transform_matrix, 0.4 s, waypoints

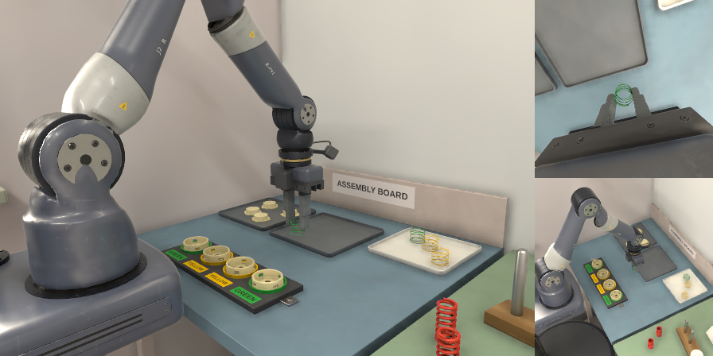R 482 -4 77, 0 0 -100, 0 -100 0, 31. Base. Camera -101 -600 365, 63 74 -23, 76 -65 -4
matrix: 1.000 -0.001 0.004 0.482 -0.001 -1.000 0.003 -0.004 0.004 -0.003 -1.000 0.077; gripper: 0.031
base: 0.000 0.000 0.000

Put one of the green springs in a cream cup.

matrix: 1.000 -0.001 0.001 0.381 -0.001 -1.000 0.006 0.105 0.001 -0.006 -1.000 0.082; gripper: 0.029
